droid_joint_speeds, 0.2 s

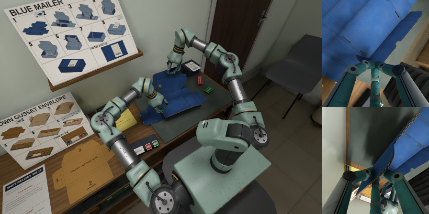R joints 113 27 -101 51 -95 109 -3, 640 -204 231, 9 31 -95, -99 13 -6, 0, tips 0 -10 146, 5 3 145, -4 3 146. L joints 103 15 -96 87 -88 84 -69, 490 -52 113, -12 -35 -93, -37 -85 37, 0, tips 0 7 146, 7 -5 147, -7 -5 147. Torso joints 287. Base. Camera -42 234 862, 57 -29 -77, -52 -85 -6

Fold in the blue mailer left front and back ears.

[0.13, 0.28, 0.07, 0.90, -0.21, -0.36, 0.73, 0.70, 0.000, 0.000, 0.000, 0.000, 0.000, 0.000, 0.000, 0.000, 0.000, -0.17, 0.28, 0.11, -0.34, 0.12, -0.06, -0.72, 1.00, 0.000, 0.000, 0.000, 0.000, 0.000, 0.000, 0.000, 0.000, 0.000, 0.000, 0.000, 0.000, 0.00]
